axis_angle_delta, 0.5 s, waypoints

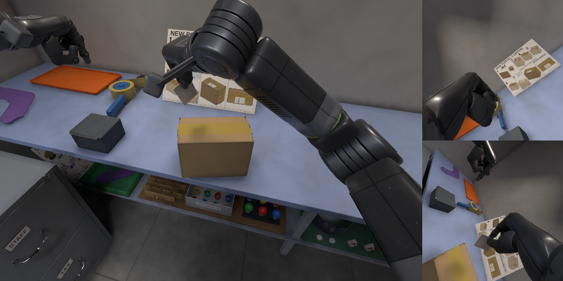R 570 8 1090, 48 -4 -88, 74 55 38, 0, tips 16 43 124, 16 54 125, 7 45 63, -10 43 56, -22 42 51. L 648 236 1118, 45 -21 -87, -79 36 -50, 0, tips 21 -44 80, 17 -48 125, 6 -44 74, -10 -40 66, -22 -39 60. Base. Head -6 36. Camera 140 -7 1307, 73 -8 -68, -10 -99 1

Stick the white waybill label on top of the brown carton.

right position: -2.0 -2.5 -0.6; rotation: 0.13 0.36 0.93 36.1; thumb: 0.3 1.2 -0.4; index: 0.3 -1.4 -0.6; middle: 0.0 0.0 0.0; ring: 0.0 0.0 0.0; little: 0.0 0.0 0.0
left position: -1.7 -3.4 -1.5; rotation: 0.19 0.18 -0.97 5.4; thumb: 0.0 0.0 0.0; index: 0.0 0.0 0.0; middle: 0.0 0.0 0.0; ring: 0.0 0.0 0.1; little: 0.0 0.0 0.0
base: 0.0 0.0 0.0
